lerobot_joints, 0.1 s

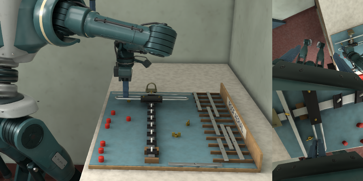R joints 60 74 -85 133 -112 78 118, 300 -275 56, 1 0 -100, -84 -55 -1, 6. L joints 110 14 -81 101 -68 99 -90, 352 -10 337, 0 0 -100, 0 -100 0, 110. Torso joints 384. Base. Camera -775 -1076 564, 77 54 -34, 57 -82 0
{"right_j1.pos": 60.3, "right_j2.pos": 74.3, "right_j3.pos": -84.7, "right_j4.pos": 133.3, "right_j5.pos": -112.3, "right_j6.pos": 78.4, "right_j7.pos": 117.7, "right_grip.pos": 5, "left_j1.pos": 110.5, "left_j2.pos": 14.1, "left_j3.pos": -81.1, "left_j4.pos": 101.0, "left_j5.pos": -67.6, "left_j6.pos": 99.2, "left_j7.pos": -89.7, "left_grip.pos": 100, "t1.pos": 384.5, "forward.pos": 0.0, "left.pos": 0.0, "turn_left.pos": 0.0}

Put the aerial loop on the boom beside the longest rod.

{"right_j1.pos": 59.5, "right_j2.pos": 73.9, "right_j3.pos": -85.1, "right_j4.pos": 132.9, "right_j5.pos": -113.4, "right_j6.pos": 77.8, "right_j7.pos": 117.9, "right_grip.pos": 0, "left_j1.pos": 110.4, "left_j2.pos": 14.1, "left_j3.pos": -81.1, "left_j4.pos": 101.0, "left_j5.pos": -67.6, "left_j6.pos": 99.2, "left_j7.pos": -89.7, "left_grip.pos": 100, "t1.pos": 384.5, "forward.pos": 0.0, "left.pos": 0.0, "turn_left.pos": 0.0}
